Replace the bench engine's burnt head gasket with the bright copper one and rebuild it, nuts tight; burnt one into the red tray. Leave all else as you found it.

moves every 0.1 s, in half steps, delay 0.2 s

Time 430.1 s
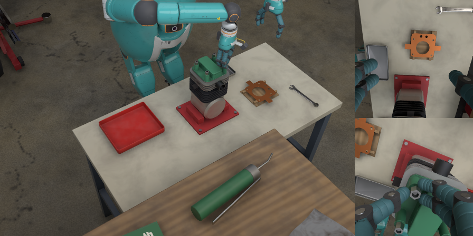C549 R547769560500600500440501420009t500487645i512512647m488513647e473703548 L595759604500600500557500418095t500556645i512444647m488444647e604707678

R500500500500484500500t500499500i500495500m500501500
R500500500500454500500i500495500
R497500499500418500500t500505498i500497498m500494498e498512492
R497500499500394500500t500510496i500494497m500491497
R498500501500386500500t500509497i500495497m500492498
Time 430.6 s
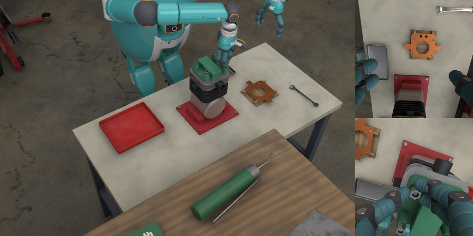C549 R547769560500600500451500413006t500487646i512508647m488512647e473703548 L594759604500600500557500418095t500556645i512444647m488444647e604707678

R497500499500384500500t500510496e497516490
R496500498500384500500t500510496i500495498m500492497
R496500498500384500500t500512495i500494497m500491496
R498500497500384500500t500513495i500493497m500490496
R497500495500384500500t500513494m500489496e498516492
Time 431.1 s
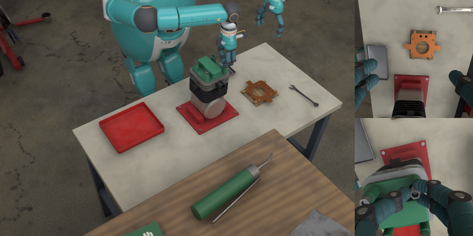C549 R546769560500600500560500420002t500489645i512506646m488510647e473709544 L595759604500600500557500418095t500556645i512444647m488444647e604707678

R499500494500384500500m500490496
R500500493500386500500i500493497
R500500493500386500500e501516495
R501500495500384500500
R503500494500384500500
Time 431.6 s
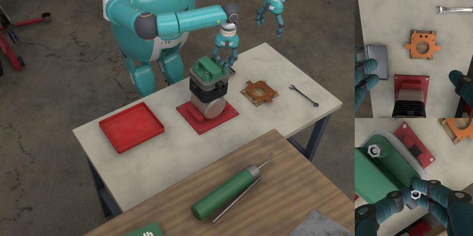C549 R546769560500600500600500504001t500489645i512506646m488508646e473713543 L594759604500600500557500418095t500556645i512444647m488444647e604707678

R503500494500384500500e503510498
R504500495501384497500
R504498495501386497500
R504498495500386500500
R505500497498386501500e505508501
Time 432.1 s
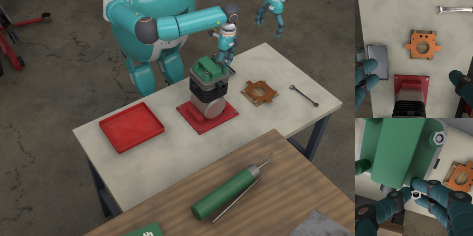C549 R546769559500600501544499590000t500490645i512506646m488508646e473717541 L594759604500600500557500418095t500556645i512444647m488444647e604707678

R504500500499384498500
R504500500499384498500
R503500501500384500500e504510500
R503500501500384500500
R503500501500384500500
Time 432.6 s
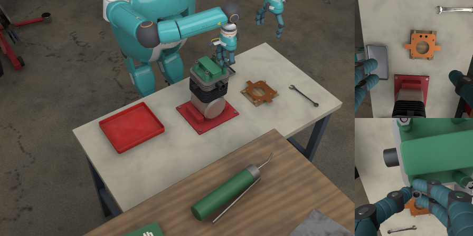C549 R547769559500600500443500582000t500490645i512506646m488509646e475721541 L594759604500600500557500418095t500556645i512444647m488444647e604707678

R500500500500410500500
R500500500500456500500
R499500498500488500500t500510496i500494497m500492497
Rt500509496m500493497
Rt500508497i500495498
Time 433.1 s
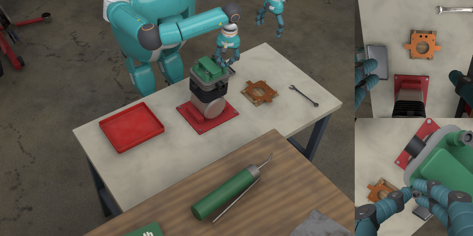C549 R547769559500600500403500523000t500490645i512506646m488509646e476724541 L595759604500600500557500418095t500556645i512444647m488444647e604707678

Rt500507497i500497498m500495498
Rt500501499i500502500m500500499
R499500498500504500500t500496500i500508501m500505500
R499500498500506500500t500494500i500509501m500507500e498492501
R499500498500532500500t500493500i500509500m500507500e498490501
R499498498500574500500t500496500i500505500m500506500
R499502498500606500500i500502500m500503500
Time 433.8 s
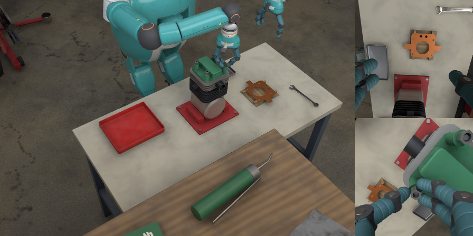C549 R547769559500600500404500527011t500485645i512513647m488514646e475723541 L595759604500600500557500418095t500556645i512444647m488444647e604707678

R499500498500616500500m500500501e496488500
R498500501500616500500m500499500
R498498501500618500500e497484502
R498500501500618500500
R497500499500616500500
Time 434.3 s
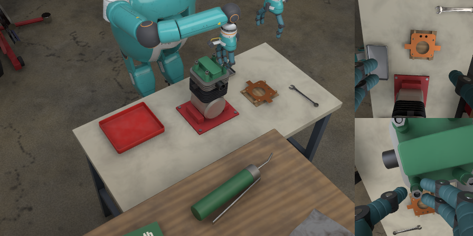C549 R547769559501600500469500595017t500483645i512517646m488517647e474721541 L594759604500600500557500418095t500556645i512444647m488444647e604707678

R498500501500618500500e498482504
R498500501501618502500
R498500501501618502500
R500500500500618500500e498484504
R499500503500618500500
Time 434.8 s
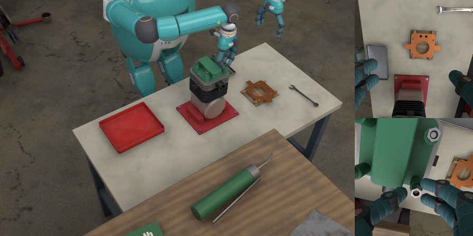C549 R546769559500600500569500572017t500483645i512517646m488516646e474717542 L594759604500600500557500418095t500556645i512444647m488444647e604707678

R499500503500616500500
R499500503500616500500e500480507
R501500502500618500500
R502498503500618500500
R501504502500618500500e500480507
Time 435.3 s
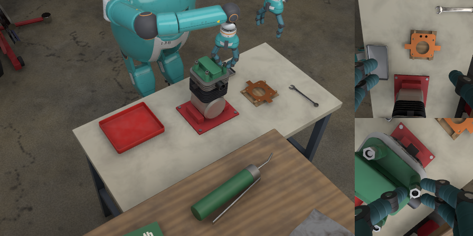C549 R546769559500600500596500473017t500483645i512517646m488516646e473713543 L594759604500600500557500418095t500556645i512444647m488444647e604707678

R503500501500618500500
R501498502500618500500
R501498502500618500500e502480511
R500500500500616500500
R503500501500618500500t500504500i500495500m500496500e501476513
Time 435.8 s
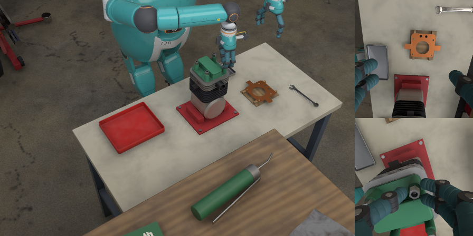C549 R547769560500600500520500402017t500483645i512517646m488516646e473708545 L595759604500600500557500418095t500556645i512444647m488444647e604707678

R503498501500618500500
R503500501500592500500t500504500m500496500
R500504500500544500500t500504500i500495500m500495500
R501500497500506500500t500504500i500495500
R499500498500484500500t500504500i500495500m500495500
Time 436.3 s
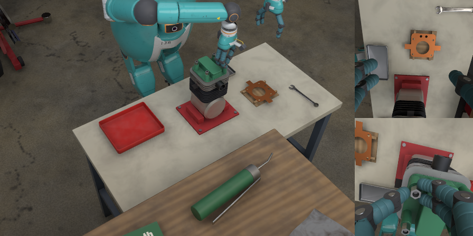C549 R547769560500600500433500426009t500487645i512512646m488513646e473702548 L594759604500600500557500418095t500556645i512444647m488444647e604707678

R500500500500454500500t500499500i500495500m500495500e499502498
R500500500500416500500i500499500m500494500
R498500501500392500500t500502499i500499499m500498499
R497502499500384500500t500508497i500496498m500495497
R498500501500382500500t500513495i500492497m500493496e498520489
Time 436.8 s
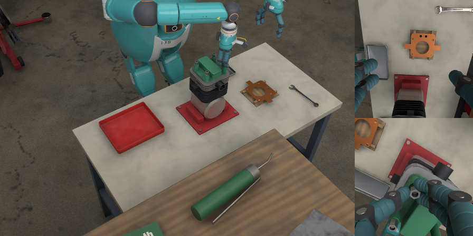C549 R547769560500600500470500405005t500486646i512508647m488509648e473703547 L594759604500600500557500418095t500556645i512444647m488444647e604706678

R499500498500382500500t500515494i500490496m500491496
R498500497500382500500
R500500496500382500500e500516493
R500500496500382500500
R500498496500382500500
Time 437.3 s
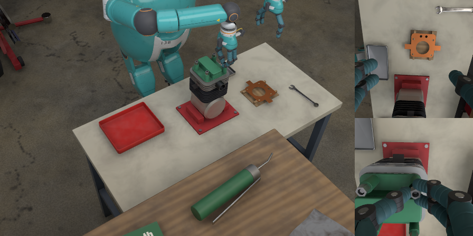C549 R546769560500600500570500429001t500489645i512507646m488507646e473710544 L594759604500600500557500418095t500556645i512444647m488444647e604707678

R500500496500382500500e499514494
R501500495500382500500
R502500496500382500500
R502500496500382500500e502516496
R502500496500382500500
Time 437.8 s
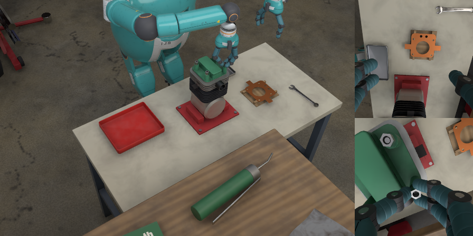C549 R546769559500600500596500529000t500490645i512507646m488507646e473714542 L594759604500600500557500418095t500556645i512444647m488444647e604708678

R502500496500384500500
R503502498500384500500e503514498
R503500498500382500500
R502500499500382500500
R502502499500382500500e503512498
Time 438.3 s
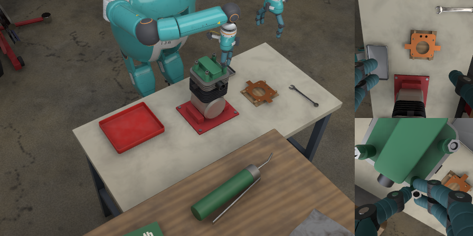C549 R546769559500600500519500598000t500490645i512507646m488507646e474719541 L594759604500600500557500418095t500556645i512444647m488444647e604707678

R503500501500384500500
R503500501500390500500
R500500500500394500500i500490495e502506499
R500500500500394500500
R500500500500416500500
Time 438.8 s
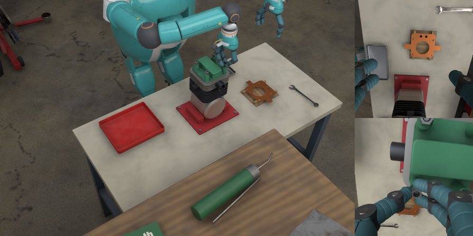C549 R547769559500600500424500565000t500490645i512507647m488508646e475722541 L594759604500600500557500418095t500556645i512444647m488444647e604707678

R499500498500458500500
R499500498t500509495i500492496m500494497
Rt500511495i500491496m500493497
Ri500490496m500492497
Rt500506498i500495498m500496499
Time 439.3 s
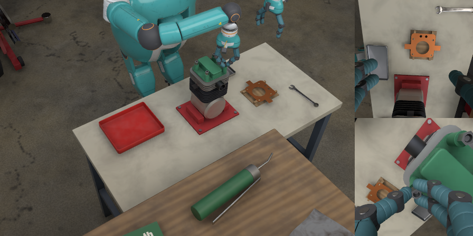C549 R547769559500600500403500522000t500490645i512507646m488508646e476723541 L595759604500600500557500418095t500556645i512444647m488444647e604707678

R499500498500502500500t500500501i500500501m500500501
R499500498500504500500t500499500i500502500m500502500
R499500498500506500500t500498500i500503500m500503500
R499500498500532500500t500497499i500504499m500504499
R499500498500578500500t500494500i500507500m500506500e496490500
R499500498500610500500i500507500m500506500
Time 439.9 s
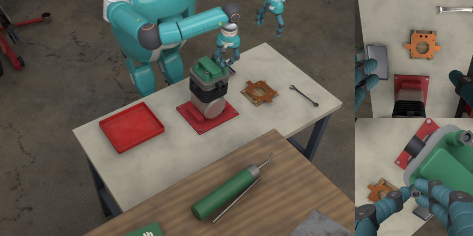C549 R547769559500600500403500525004t500488646i512509647m488510647e476723541 L595759604500600500557500418095t500556645i512444647m488444647e604707678

R499500498500618500500t500497500i500505500m500506500
R499500498500618500500m500502500e497486502
R498500501500620500500
R498500501500620500500
R498502501501620502500e497488502
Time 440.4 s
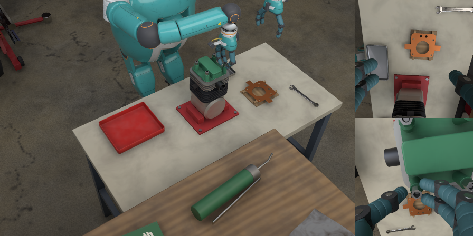C549 R547769558500600500461500592017t500483645i512516646m488517647e475721541 L594759604500600500557500418095t500556645i512444647m488444647e604707678

R498500501500620500500
R498498501500620500500e495480503
R498500501500622500500
R498498501500622500500
R499500503500620500500t500505500i500496500m500495500e499482505
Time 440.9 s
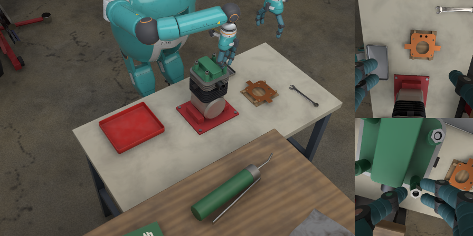C549 R546769559500600500565500576016t500483645i512516646m488516647e474717541 L595759604500600500557500418095t500556645i512444647m488444647e604707678

R501500502500620500500
R502500503500594500500i500496500m500495500
R498502501500546500500t500505500i500496500m500495500
R500500500500506500500t500499500i500496500m500495500
R502500499500484500500t500499500i500496500m500495500
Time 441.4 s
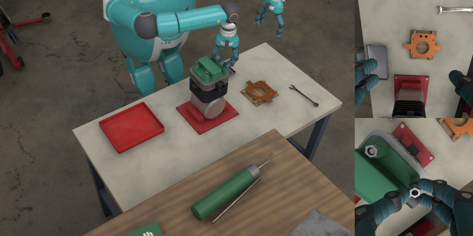C549 R546769559500600500598500479008t500487646i512512646m488512647e473713543 L594759604500600500557500418095t500556645i512444647m488444647e604707678

R502500499500460500500i500501500m500495500
R499500498500432500500t500505498i500499499m500498499e499502498
R499500498500416500500t500509497i500496498m500497498
R499498498500410500500t500510497i500494498m500496498
R502498499500410500500t500509497i500493497m500495497
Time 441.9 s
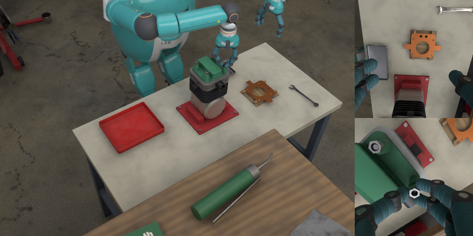C549 R546769559500600500600500506005t500486646i512511646m488507647e473714542 L595759604500600500557500418095t500556645i512444647m488444647e604707678

R502500499500408500500t500509497i500492497m500493497
R502500499500410500500t500510495i500491496m500492496e502506499
R502500499500410500500t500511495i500490496
R502498499500408500500
R502500499500408500500
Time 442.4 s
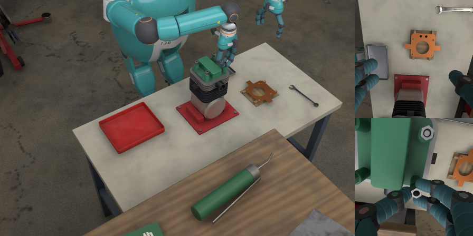C549 R546769559500600500563500578001t500490645i512510646m488506646e474717541 L594759604500600500557500418095t500556645i512444647m488444647e604707678

R502500499500410500500e502508499
R500500500500410500500
R500498500500408500500
R500500500500408500500
R501500502500410500500e503504501
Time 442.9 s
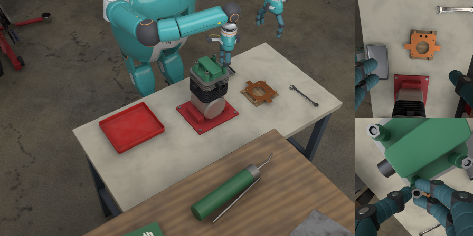C549 R547768559500600500484500599000t500491645i512510646m488506646e474720541 L594759604500600500557500418095t500556645i512444647m488444647e604707678

R500500500500410500500
R500498500500428500500
R499496498500464500500
R499490498
R499484498
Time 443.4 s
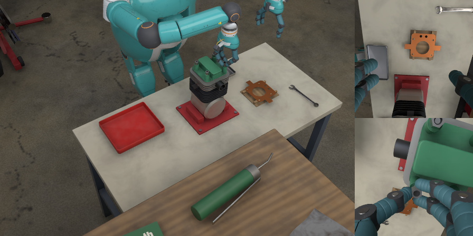C549 R547768559500600500418500558000t500490645i512510646m488506645e475722541 L595759604500600500557500418095t500556645i512444647m488444647e604707678

R500480500
R501480502
R501484502
hold
hold
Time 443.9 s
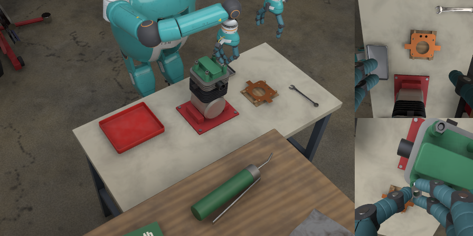C549 R547764559500600500416500554000t500491645i512510646m488506645e476720542 L594759604500600500557500418095t500556645i512444647m488444647e604707678

hold
R486500487500508500500
R467500475500516500500
R443498457500528500500e442494471
R425498442500540500500i500489495m500493497e423494466
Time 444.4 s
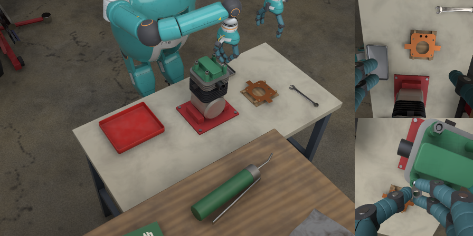C549 R546763558500600500417500556000t500491645i512510646m488506645e474720541 L595759604500600500557500418095t500556645i512444647m488444647e604707678

R409498430500548500500e404494465
R399498420500554500500
R395500417501556502500
R393506418501558502500
R398526423500560500500e394506492
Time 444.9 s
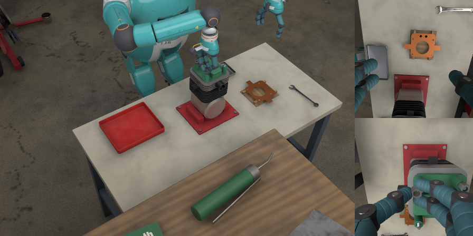C549 R525763542501600500444501583000t500490645i512509646m488506645e452719532 L594759604500600500557500418095t500556645i512444647m488444647e604707678

R404548426498562501500
R417574435499562503500
R431594445501560502500
R439608450500558500500
R444612454500556500500
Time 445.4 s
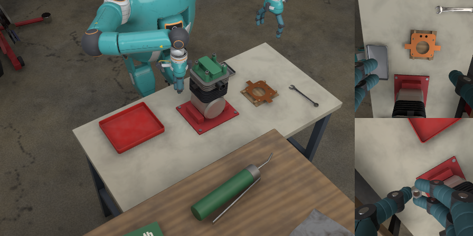C549 R499773521500600500497500600000t500490645i512509646m488506645e425723530 L594759604500600500557500418095t500556645i512444647m488444647e604707678

R443614457500556500500e459532505
R445614456500554500500
R448614458498556501500
R454618464498556501500
R466612473499552498500
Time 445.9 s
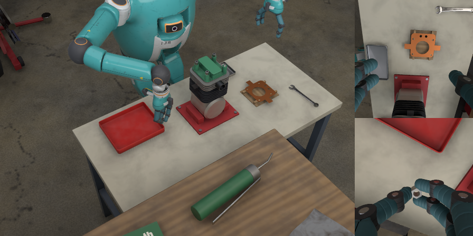C549 R484802509500600501548499588000t500490645i512509646m488506645e413733531 L594759604500600500557500418095t500556645i512444647m488444647e604707678

R477604483500544500500
R488584491500532500500e510532497
R494562494498520501500t500511495m500494498
R498544497
R499534498499502498500
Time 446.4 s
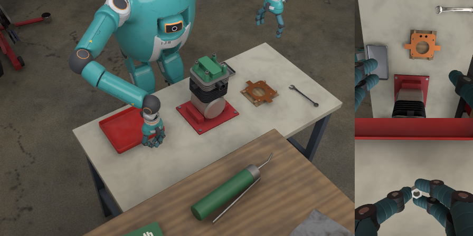C549 R475833502500600501581500558000t500490645i512509646m488506645e412746530 L594759604500600500557500418095t500556645i512444647m488444647e604707678

R500520500
R501506502500500500500
hold
hold
hold
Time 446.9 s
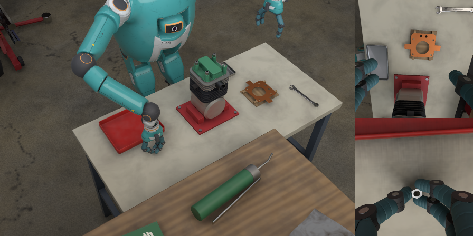C549 R475839502500600500583500556000t500491645i512509646m488506646e413748530 L594759604500600500557500418095t500556645i512444647m488444647e604707678

R500504500
R500510500
R500512500
R499512498
R500500500
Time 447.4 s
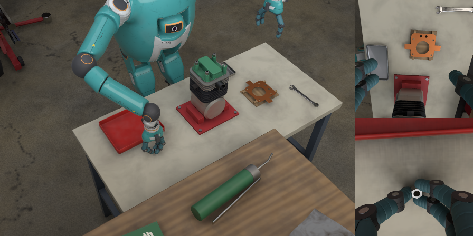C549 R475840502500600500583500556000t500491645i512509646m488506646e413749530 L594759604500600500557500418095t500556645i512444647m488444647e604707678

hold
hold
hold
hold
hold
Rt500506497i500493497m500496498
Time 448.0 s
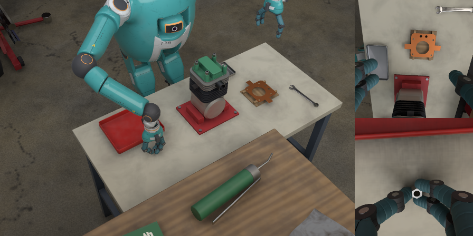C549 R475840502500600500583500556000t500491645i512509646m488506646e413749530 L594759604500600500557500418095t500556645i512444647m488444647e604707678

Rt500501500i500499500m500499500
Rt500499500i500501500m500501500
Rt500498500i500503500m500503500
Rt500497500i500503500m500504500
Rt500493500i500506500m500510500
Rt500490500i500509500m500513500
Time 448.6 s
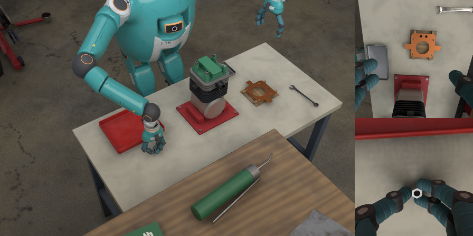C549 R475840502500600500583500556004t500489645i512512646m488508646e413749530 L594759604500600500557500418095t500556645i512444647m488444647e604707678

Rt500489500i500509500
Ri500505500m500505500
Rt500498501
hold
Rt500506498i500496499m500497499
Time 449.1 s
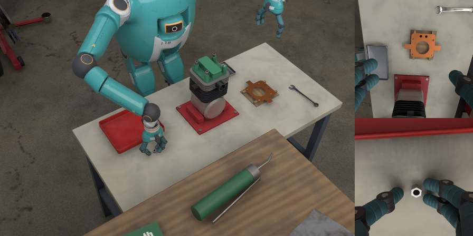C549 R475840502500600500583500556026t500477645i512521646m488520646e413749530 L594759604500600500557500418095t500556645i512444647m488444647e604707678

Rt500511496i500492498m500493498
Rt500512496i500490498m500491498
Ri500493498
R500492500500506500500t500491503i500507502m500508502
R501476502500518500500t500488504
R503450505500536500500t500488503i500510502
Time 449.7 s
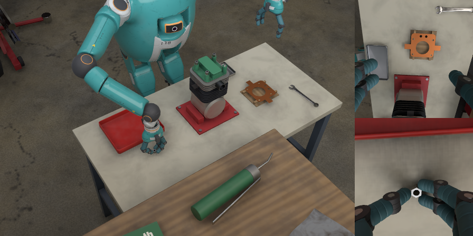C549 R475840502500600500583500556006t500489642i512512644m488512644e413749530 L594759604500600500557500418095t500556645i512444647m488444647e604707678

R507420512500558500500t500495501i500505501m500504501
R514394517500576500500i500502500
R519378526500590500500
R526374538500598500500e498442504
R534374547500602500500e508444502
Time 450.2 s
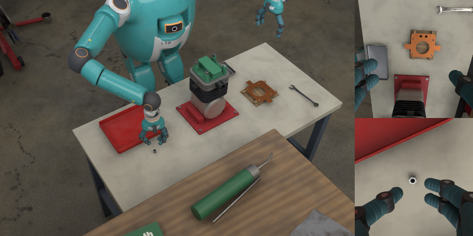C549 R477823504500600500598500518028t500477645i512522646m488522647e410742531 L594759604500600500557500418095t500556645i512444647m488444647e604707678

R541378555501602502500e514452501
R543382558503602501500e525454499
R544386560502602499500
R546386561500604500500
R550394568500604500500e548446500
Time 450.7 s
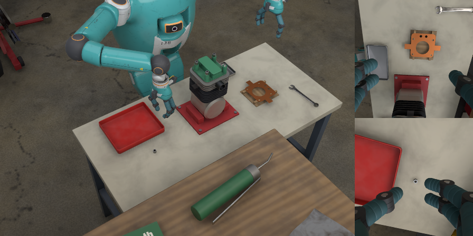C549 R486790517500600500574500433028t500477645i512522646m488522647e412728532 L594759604500600500557500418095t500556645i512444647m488444647e604707678

R558412577500602500500e555422512 Le499498498
R563434586500602500500e560402523
R571460595502602499500e571396535
R576478600502600499500e579412538
R571492595500592500500e582442531
